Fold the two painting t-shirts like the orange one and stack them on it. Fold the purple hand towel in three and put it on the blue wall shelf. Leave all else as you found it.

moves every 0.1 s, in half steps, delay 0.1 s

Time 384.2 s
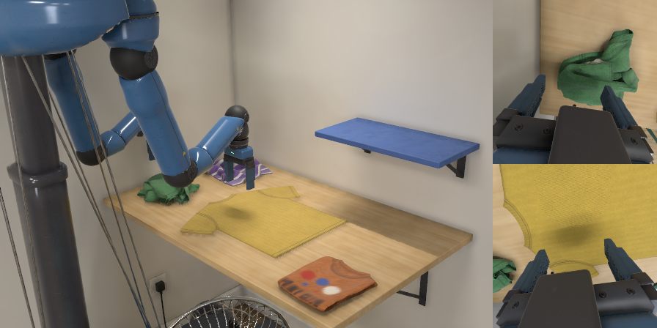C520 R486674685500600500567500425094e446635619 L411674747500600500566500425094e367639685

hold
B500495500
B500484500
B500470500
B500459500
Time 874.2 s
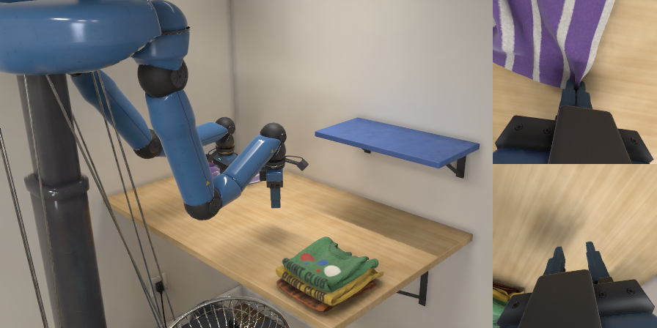C520 R515677652502599514506486599038e464645586 L470696735496600508561509421006e410636677

L467498446500508502500
L467500444500508502500
L467500442502508500500
L465500442502508500500
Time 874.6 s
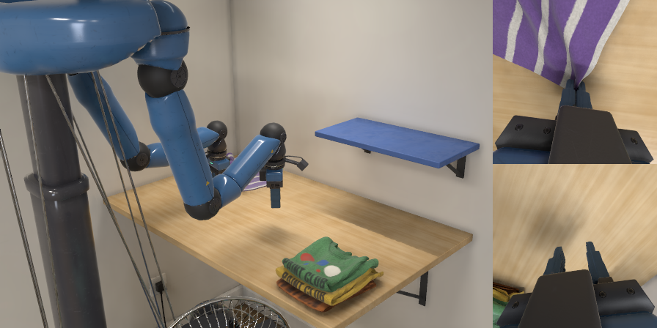C520 R515677652502599514506486599038e464645586 L464696724496600509556509418006e404641670

L467500444500508502500
L469500444500508502500
L469500446502508502500
L471500446502508500500
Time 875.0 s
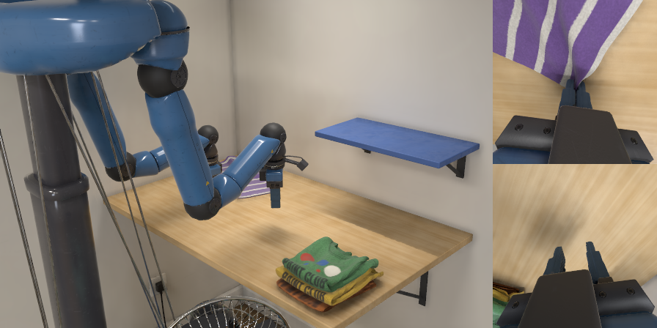C520 R514677652502599514506486599038e464645586 L457695711496599510551511414006e394645661

L471500446500508500500
L473500448500508500500
L475500450500508502500
L475502452500506502500
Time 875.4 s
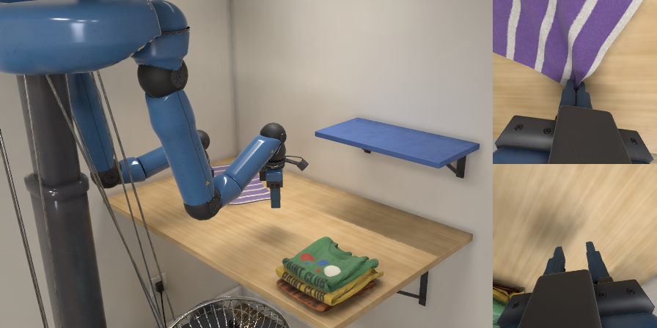C520 R514677652502599514506486599038e464645586 L450695698497599512545512411006e382648652

L477502455502506500500
L478500459502506500500
L480498461500506500500
L482500465500506500500
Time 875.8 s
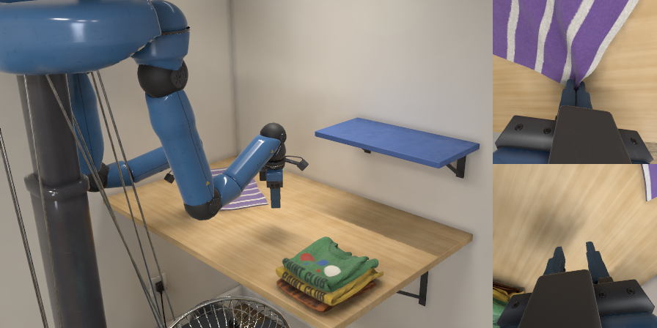C520 R515677652502599514506486599038e464645586 L446696690497599513541513410006e376648649

L484502469500506500500
L486500473500504500500
L487500477
L493500488500502502500
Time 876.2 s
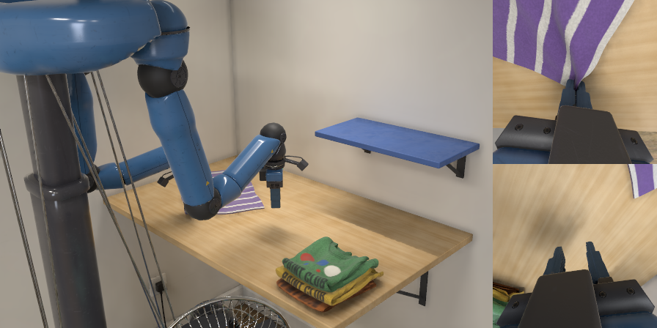C520 R515677652502599514506486599038e464645586 L442696682497599514537514408006e369647646

L498500496
hold
hold
R493506518498496500500
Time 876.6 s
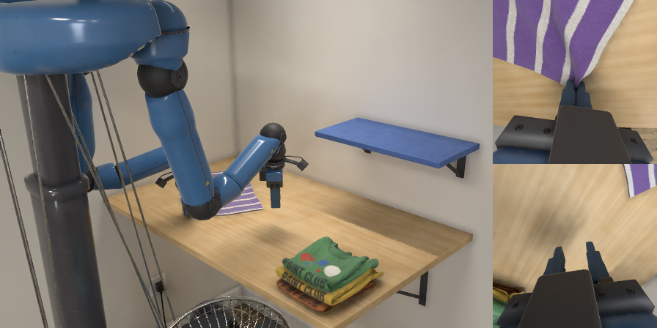C520 R515677652502599514506486599038e464645586 L442696681497599514536514408006e369647646

R486512535498494500500
R481518551498492500500
R478522561498490502500
R476524571496490502500
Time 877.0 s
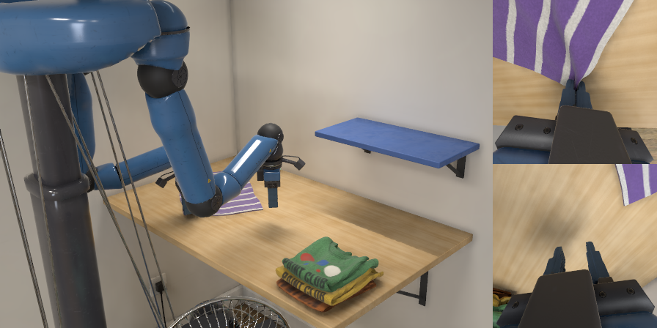C520 R511681660501599512501488599038e465643592 L442696681497599514536514408006e369647646

R473526575496490500500
R473526577498488500500
R473526575498488502500
R476524571498488502500
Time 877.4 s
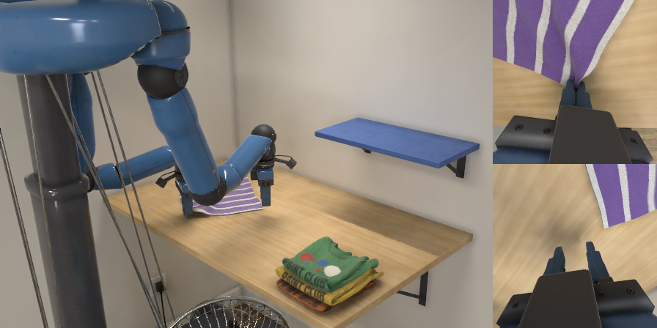C520 R506687677500600509493491599038e467638604 L442696681497599514536514408006e369647646

R478522565498490500500
R481518553498492500500
R485514541498494500500
R493506524
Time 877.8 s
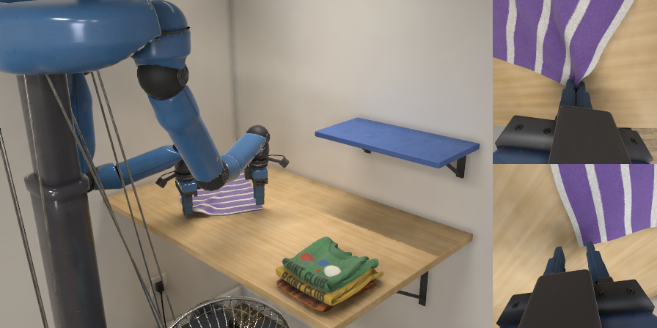C520 R501691690499600506486493599038e469633614 L442696681497599514536514408006e369647646

hold
hold
hold
R500510502
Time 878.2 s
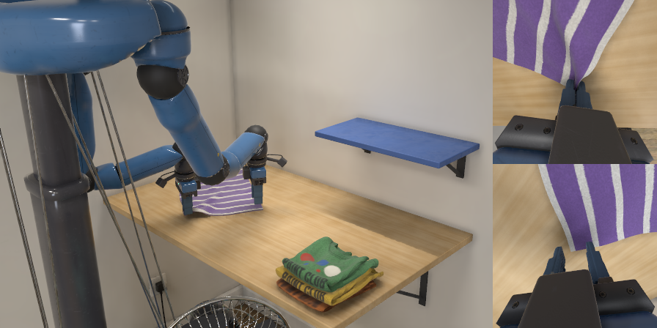C520 R500692692499600506485493599038e469632615 L442696681497599514536514408006e369647646

R500520504
R498524504
R498528502
R500526502
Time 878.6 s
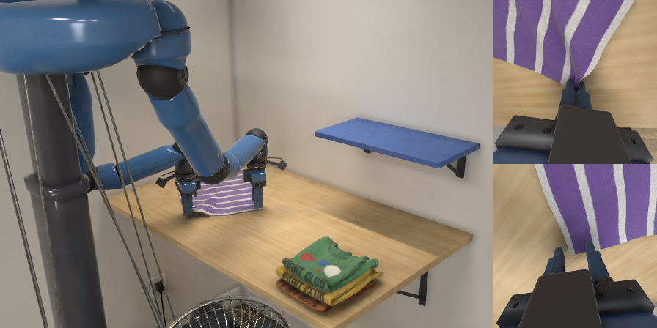C520 R500695692499600506485494599038e469632616 L442696681497599514536514408006e369647646

R500520502
R500510500
hold
hold
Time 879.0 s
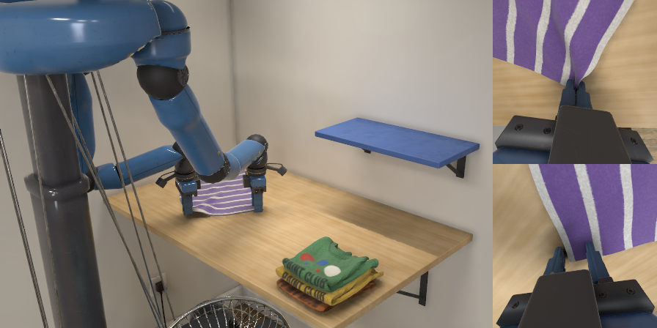C520 R500700693499600507485493599037e469631616 L442696681497599514536514408006e369647646

hold
R500502500500500500494
R500504500500500500488
hold
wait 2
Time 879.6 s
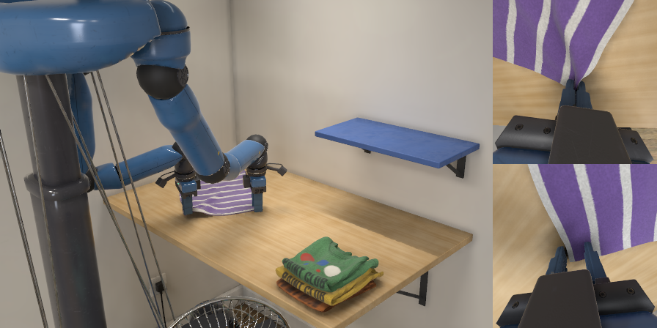C520 R500700693499600507485493599026e469631616 L442696681497599514536514408006e369647646

hold
hold
R498502498500500500490
R498502498500500500490
R500504498498500500503
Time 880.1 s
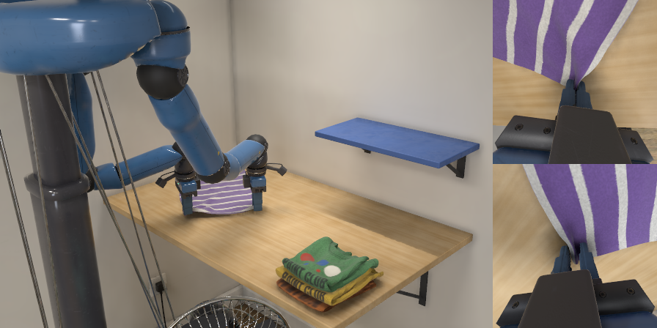C520 R500700693499600508485492599016e469631616 L442696681497599514536514408006e369647646

hold
hold
R500504498500500500492
hold
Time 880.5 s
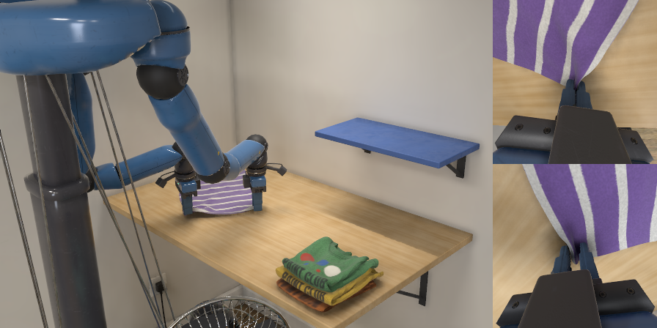C520 R500700693499600507485493599019e469631616 L442696681497599514536514408006e369647646

hold
hold
R498504498498500500496
hold
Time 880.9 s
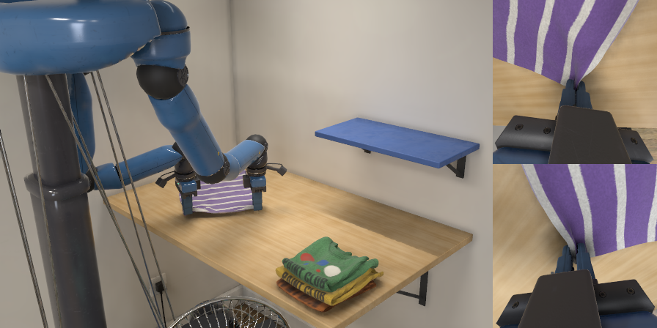C520 R500700693499600508485492599008e469631616 L442696681497599514536514408006e369647646

hold
hold
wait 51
R498494498500498502500 L500498500500504500500
R498484498502498502500 L500496500500508500500
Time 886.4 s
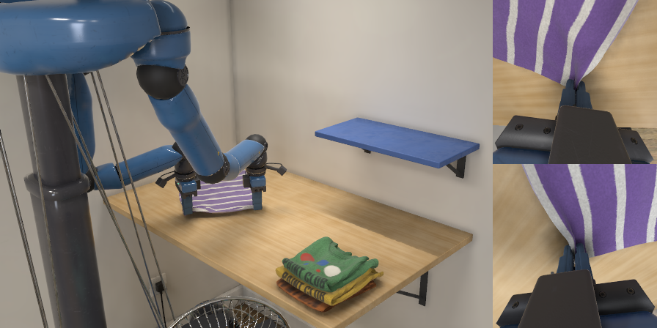C520 R500699693499600507485493599007e469631616 L442696681497599514536514408006e369647646

R500478500506498500500 L500494500500510500500
R500474500506496500500 L500490500500510500500
R500468500506496500500 L502488502500512500500
R502466500508498500500 L502486504500514502500
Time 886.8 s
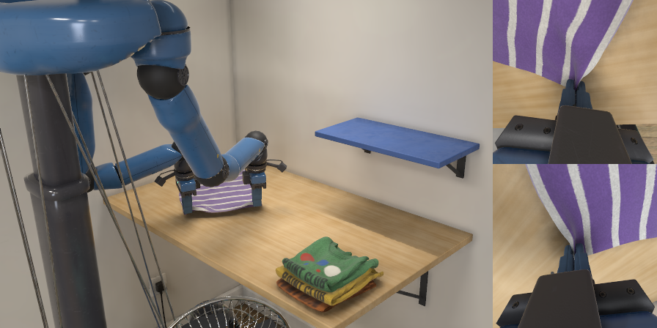C520 R500695693498599510483489598006e468633614 L442694681498599514530514406006e368647646

R502466500508502498500 L502484504500514502500
R504462502510504499500 L502482504500514500500
R504460502512506499500 L502476508506512500500
R506460502512510499500 L501470512510510501500
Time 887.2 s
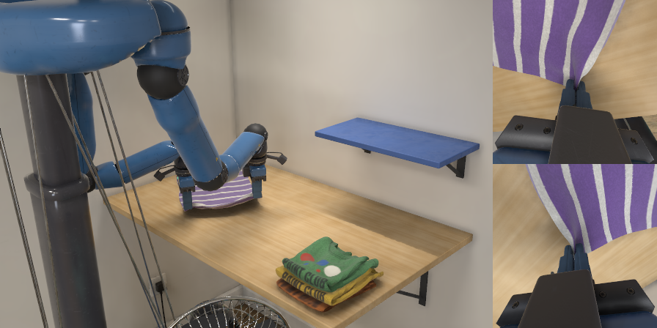C520 R501686693499598518484482597006e467635610 L442690682499599514519514403006e369647646

R510458505512510499500 L505464516512510499500
R512456505512508499500 L509456523514512497500
R512454505514510499500 L510448527516512497500
R512454505514510497500 L510444529516510499500
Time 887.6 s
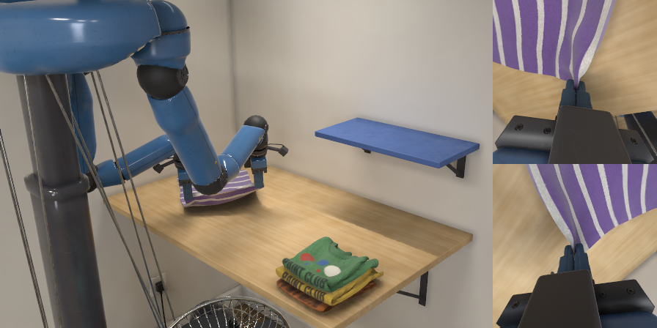C520 R503677694502596528491473596006e467637607 L443682687502597524511524403006e371647647

R514452505514510497500 L514440533518510499500
R516450505516512497500 L516438533518512497500
R518450503514512499500 L518438531516514497500
R518450501514512499500 L520440531516514497500
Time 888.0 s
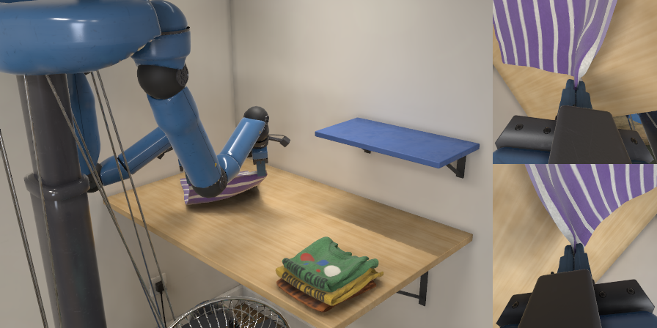C520 R506666695507592538498462592006e467638605 L446668694506593536503536407006e376648649

R518448503514514497500 L520444531514514497500
R520448501512516497500 L522446531514514497500
R522446501512516497500 L526446532514516497500
R524446499512516497500 L528444532512516497500
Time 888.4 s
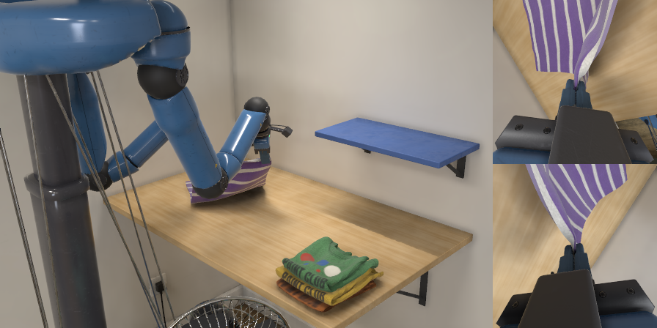C520 R510654696513588546507453588006e468637605 L451656701513588545494546411006e382648651

R524446499512516497500 L530444532512516497500
R526446500512516497500 L530446532514516497500
R526446498512516497495 L530448532514516497500
R524446495512516497500 L532448532512516497500
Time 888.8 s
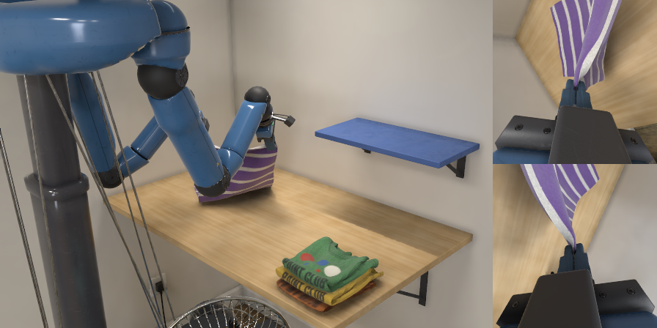C520 R516643696521583552517444581006e470637606 L458644708520583551484555418006e391646655

R522448495512516497500 L534446532512516497500
R520450497512516497500 L534448532512516497500
R520452497510518497500 L534450530512518497500
R520452495510518497500 L532450528512518497500
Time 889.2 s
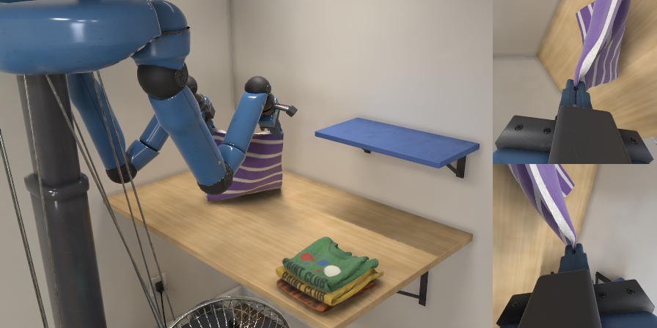C520 R521631695530577556525437573004e472635608 L465632715529578555475562425006e399644660

R518452495510518497500 L532452526510516497500
R516454493508518498500 L535454524510516497500
R516458493508516498500 L535454524510518497500
R516458493508516496500 L535456524508516498500
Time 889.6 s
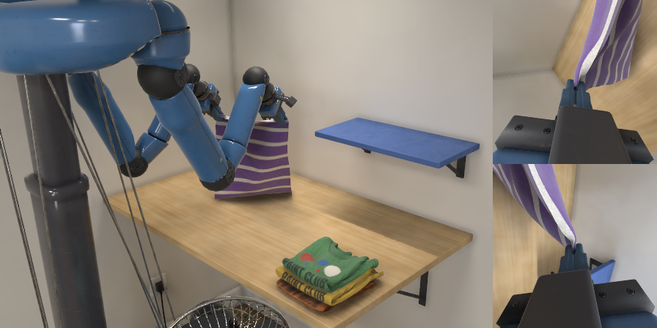C520 R525621693538573557533432565004e473633610 L473622721538573557468568434006e407641665

R516460493508516496500 L535458522508516498500
R514462495508516498500 L533460520508516496500
R512462495508514498500 L531462520508514496500
R512464493506514498500 L531462518508514496500
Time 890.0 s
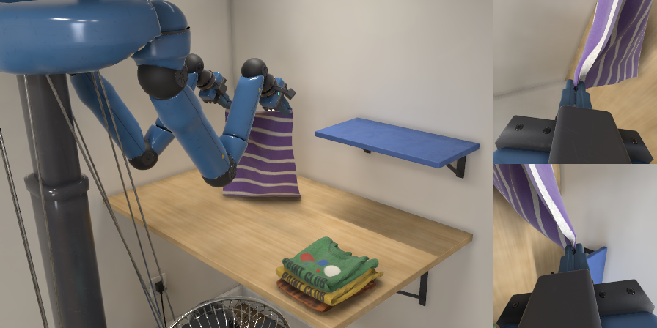C520 R528614692545569556538428558004e474632612 L479614725545569556462572442006e412638669

R512468493506514498500 L531464516506514498500
R510468495508514496500 L529468516506514498500
R510470495506512498500 L527470516506512496500
R508472492506510498500 L525472514506510496500
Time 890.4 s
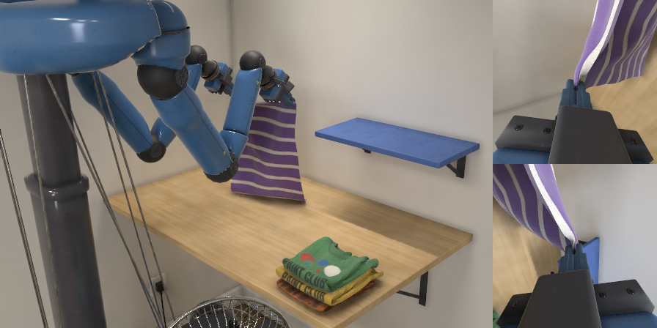C520 R531606691553565555543424549004e475629616 L487606730552566554457576451006e419633675

R508476492506510498500 L523474511506510498500
R508478494506510498500 L521476511504510498500
R506480496504508498500 L519478509504508498500
R504484496502506498500 L518482507504506498500
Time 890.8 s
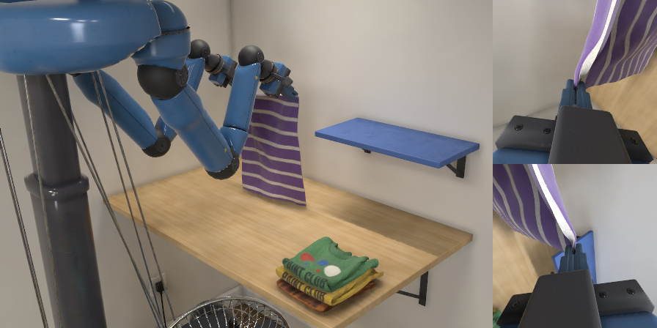C520 R533600690557562553545422543004e476628617 L492600732557563553455578457006e422630678

R502490498502504500500 L510490505
hold
L500498498500502500500
hold
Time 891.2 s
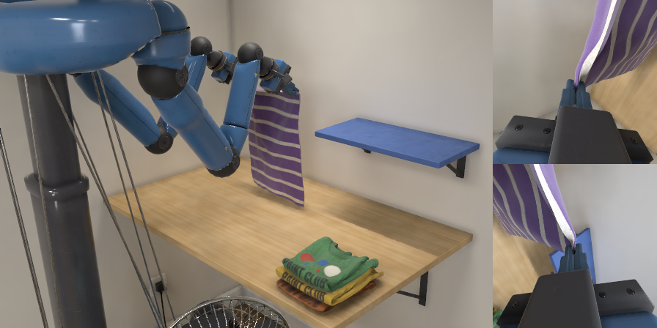C520 R533599689559562552546421541004e476628618 L494599733559562552454579459006e423629679

hold
hold
hold
L498500500
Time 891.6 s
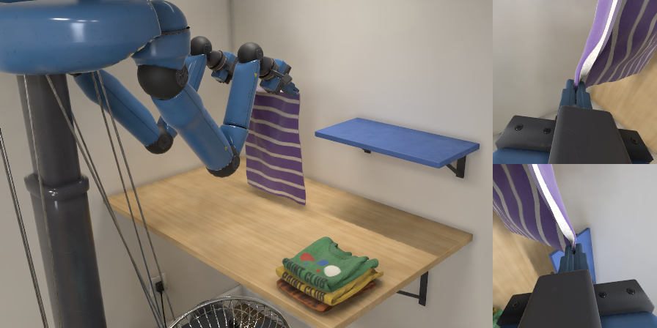C520 R533599689559562552546421541004e476628618 L494598733559562552454579459006e423629679

hold
hold
hold
hold
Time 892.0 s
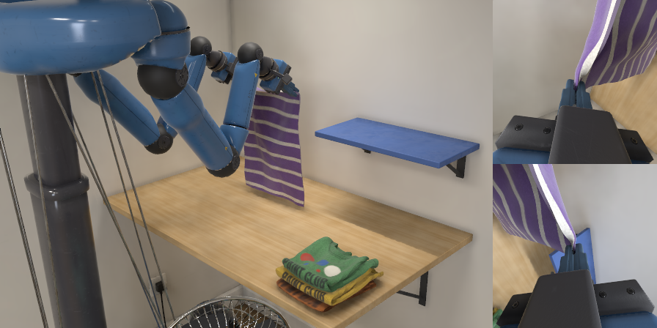C520 R533599689559562552546421541004e476628618 L494599733559562552454579459006e423629679

hold
hold
hold
hold
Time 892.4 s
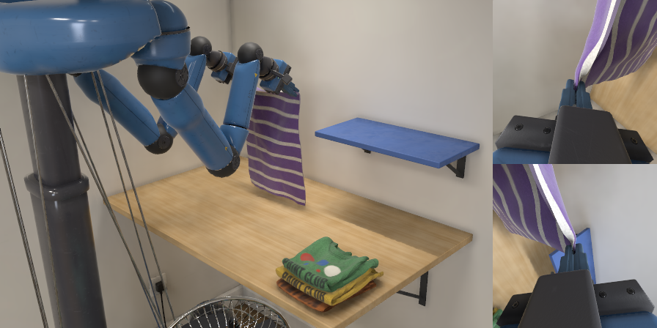C520 R533599689559562552546421541004e476628618 L494599733559562552454579459006e423629679

hold
hold
hold
hold
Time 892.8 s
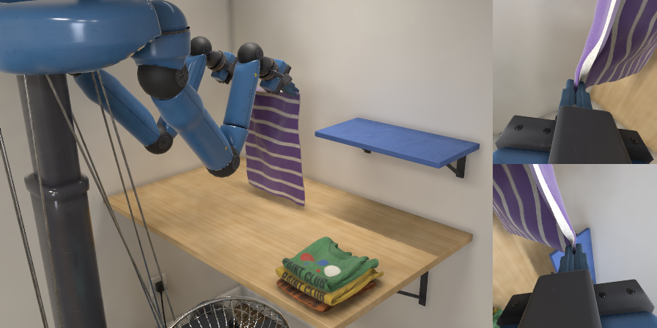C520 R533599689559562552546421541004e476628618 L494599733559562552454579459006e423629679

hold
hold
hold
hold
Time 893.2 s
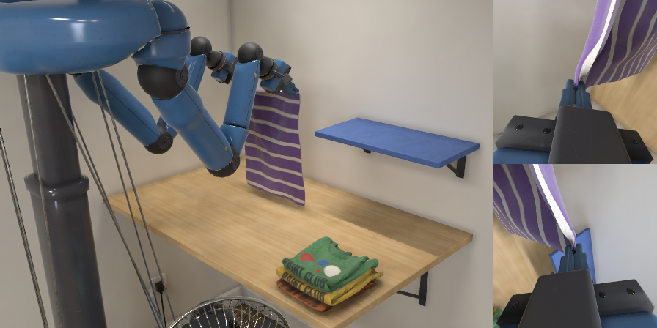C520 R533599689559562552546421541004e476628618 L494599733559562552454579459006e423629679

hold
hold
hold
hold
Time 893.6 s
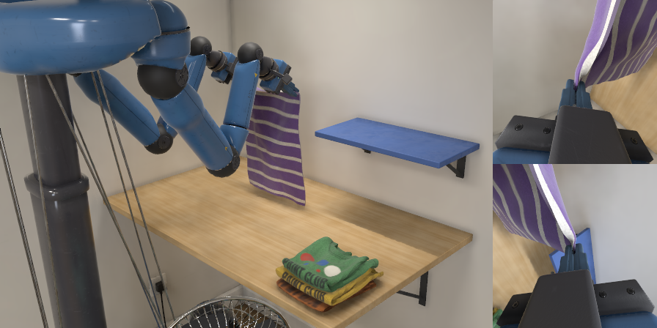C520 R533599689559562552546421541004e476628618 L494599733559562552454579459006e423629679

hold
hold
hold
hold
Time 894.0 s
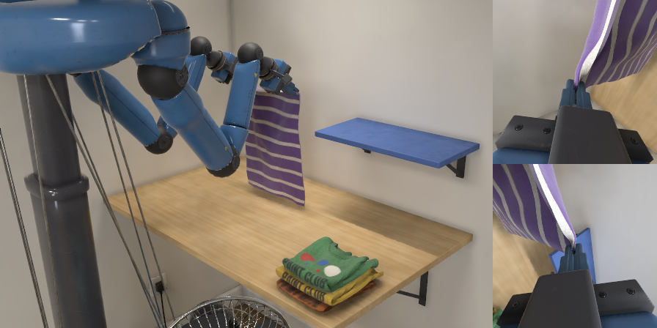C520 R533599689559562552546421541004e476628618 L494599733559562552454579459006e423629679

hold
R492506494 L494506494500500502500
R487514487498500502500 L487514487
R483518483498500504500 L483518483498500502500
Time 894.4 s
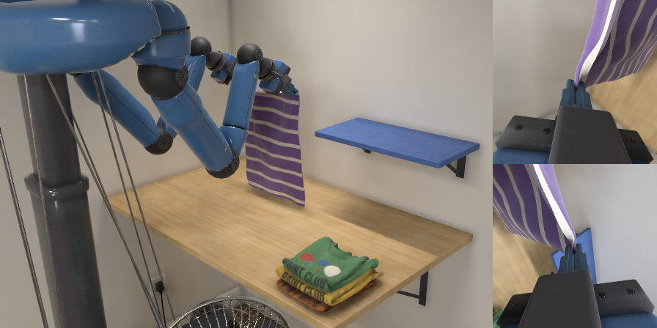C520 R532600688558563552546422542004e475629617 L493600732558562552453578459006e421631678

R479518483498502504500 L481520483496500504500
R477522481496502504500 L479522481496500504500
R475526478496500506500 L475526478496500504500
R475530478496500506500 L473528478496500506500
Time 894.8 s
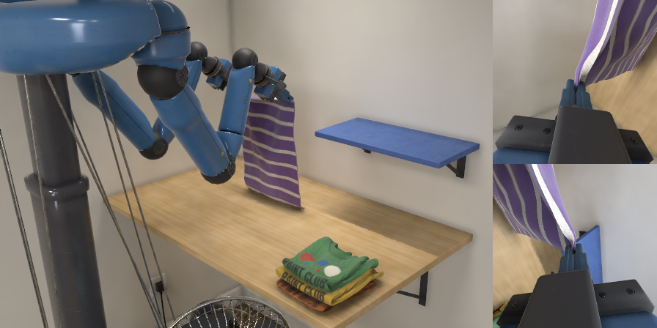C520 R528605684557565550549424544004e473631615 L489605728557565550451576457006e419633676

R473532476496500506500 L473530476496500508500
R472534474496500506500 L472534474496500508500
R470536474496500508500 L470536474494500506500
R468538472494502508500 L468538472494500506500
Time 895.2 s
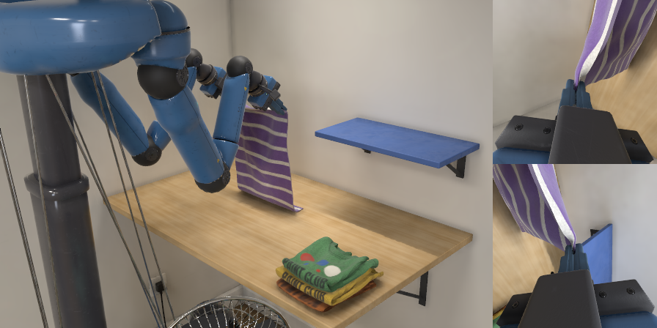C520 R522612679554569548551428546004e469635609 L483612723554569548448572454006e414637672

R466538470494502508500 L466540472494500508500
R466540470494500508500 L466540470494500508500
R466542470491500509500 L466542470494500508500
R466544470491500509500 L466542468493500510500
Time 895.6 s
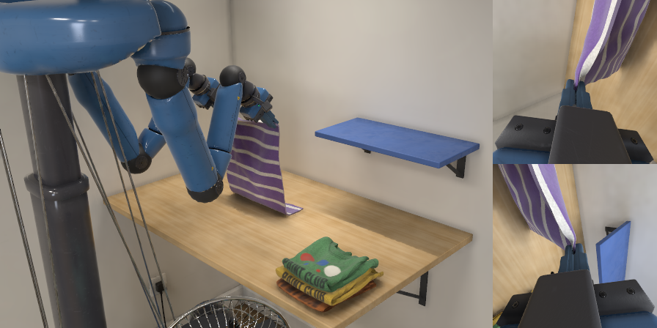C520 R514621673550574545555433549004e464639602 L475621717550574544444567451006e406641667

R464544468493500510500 L464544468491500509500
R462546468493500510500 L462544468492500508500
R462546468492500508500 L462546468494500508500
R462546466492500508500 L462546468493500510500
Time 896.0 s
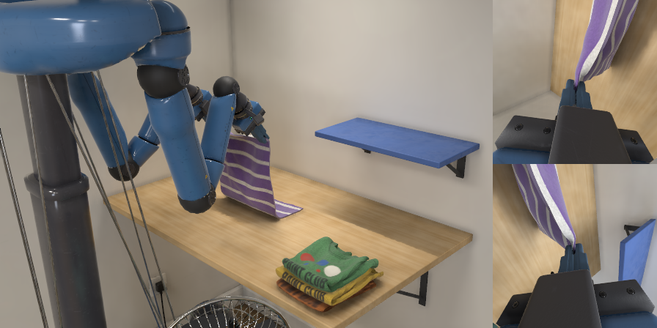C520 R505632665545580540560440553004e458644592 L466632709545580540440560447006e395645659

R462546466493500510500 L462546468491500509500
R462546466491500509500 L462546466492500508500
R462546466491500509500 L462546466494500508500
R462546468491500509500 L462546468493500510500
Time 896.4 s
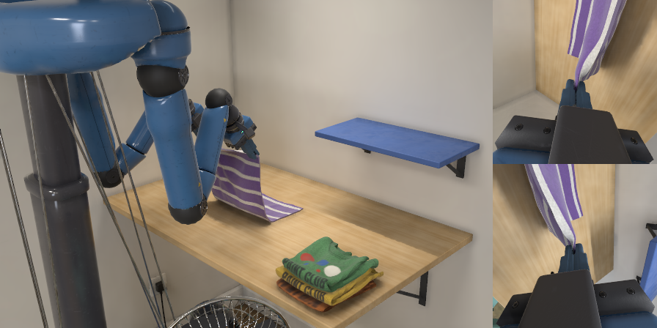C520 R497642657539585535563447556004e453647581 L458642701540585535436553444006e384647653

R462544468491500509500 L462544468491500509500
R462544468493500510500 L464544468492500508500
R464544468493500510500 L464544468494500508500
R464542468494500508500 L462542468494500508500
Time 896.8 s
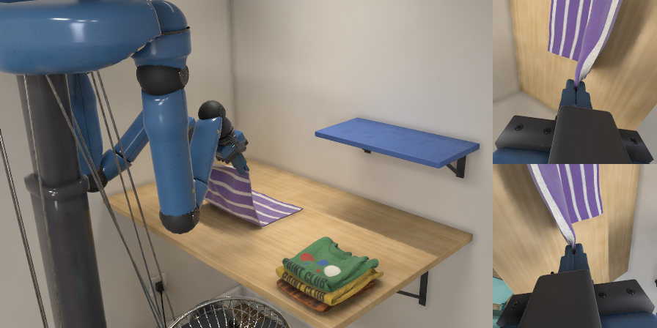C520 R490651651534589531566454559004e450648574 L451651695535589531434546441006e376648648

R464540468494500508500 L464540468494500508500
R466538468494500508500 L466538470494500508500
R466538470494500506500 L466538470494500508500
R468536472494500506500 L468536472496500506500
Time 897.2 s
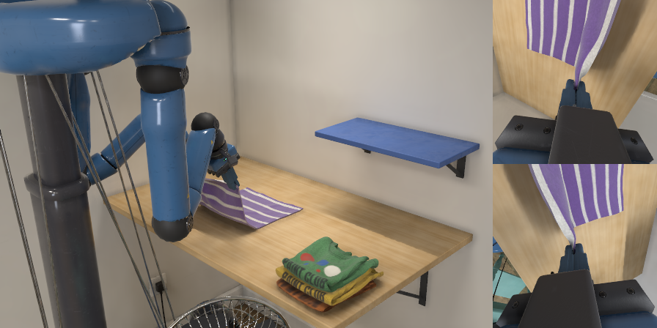C520 R481661643530592526569460561004e446647561 L442661687529592526431539439006e362646642

R470534472496500508500 L468534472496500506500
R470532472496500506500 L470532474494500506500
R470530474496500506500 L472530474
R473528478496500506500 L473528476496500504500
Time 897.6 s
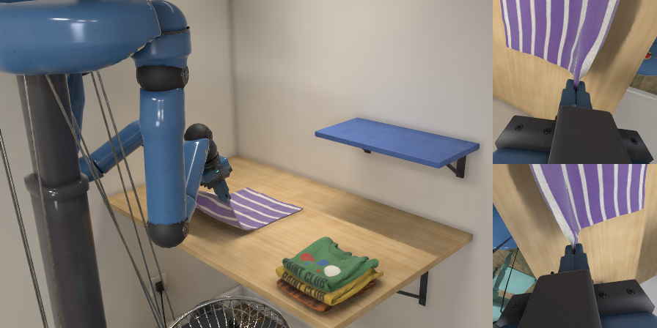C520 R475668637526594523570465562004e445646552 L435668681526594523430535438006e352644638

R475526478496500506500 L475526478496500506500
R477524481496498506500 L477524481
R479522481496498504500 L479520483498500504500
R483518483496500504500 L483518485496500504500
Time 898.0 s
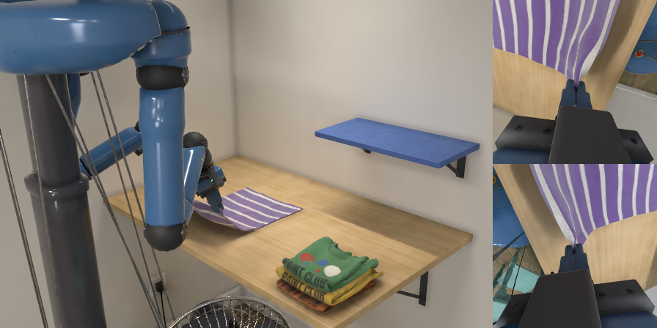C520 R470674633523595521571469564004e445645546 L430674677523595521429531437006e346641637

R485516487 L485516487
R492510494 L490508493
hold
hold
